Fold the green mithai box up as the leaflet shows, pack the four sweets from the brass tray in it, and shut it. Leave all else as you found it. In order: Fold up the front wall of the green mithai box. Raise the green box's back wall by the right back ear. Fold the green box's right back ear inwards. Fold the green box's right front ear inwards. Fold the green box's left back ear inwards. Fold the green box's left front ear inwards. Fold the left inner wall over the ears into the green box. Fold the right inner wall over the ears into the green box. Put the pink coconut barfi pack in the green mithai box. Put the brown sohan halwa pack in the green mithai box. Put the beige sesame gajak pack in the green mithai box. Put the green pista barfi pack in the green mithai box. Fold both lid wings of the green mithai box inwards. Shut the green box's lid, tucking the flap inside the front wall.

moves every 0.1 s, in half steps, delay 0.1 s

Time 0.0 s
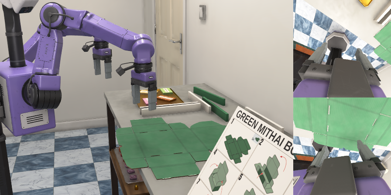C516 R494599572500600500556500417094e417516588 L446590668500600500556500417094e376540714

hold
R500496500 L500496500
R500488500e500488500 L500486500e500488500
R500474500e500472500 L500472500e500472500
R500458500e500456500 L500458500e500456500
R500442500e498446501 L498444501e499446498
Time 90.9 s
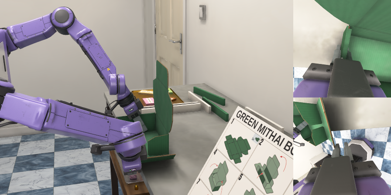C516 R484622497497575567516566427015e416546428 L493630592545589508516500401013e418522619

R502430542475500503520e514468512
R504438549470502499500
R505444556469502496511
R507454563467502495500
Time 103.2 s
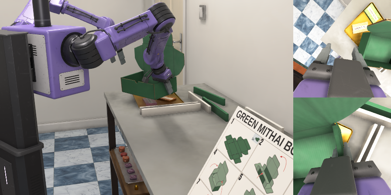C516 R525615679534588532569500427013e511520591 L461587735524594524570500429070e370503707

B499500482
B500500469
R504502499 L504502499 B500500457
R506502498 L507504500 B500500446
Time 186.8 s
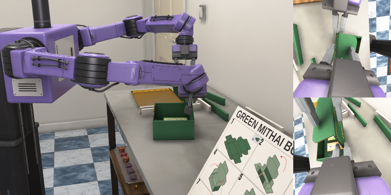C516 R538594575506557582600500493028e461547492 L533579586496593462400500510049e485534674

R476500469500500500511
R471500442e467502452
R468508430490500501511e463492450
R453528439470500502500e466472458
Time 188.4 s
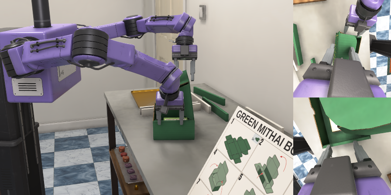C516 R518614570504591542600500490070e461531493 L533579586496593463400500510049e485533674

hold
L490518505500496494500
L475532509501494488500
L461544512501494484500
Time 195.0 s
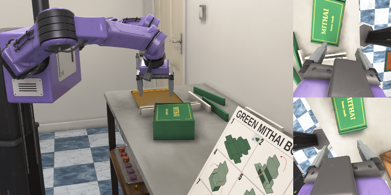C516 R505583558504591542600500491094e443518478 L502582628498593463400500505094e453538715

done
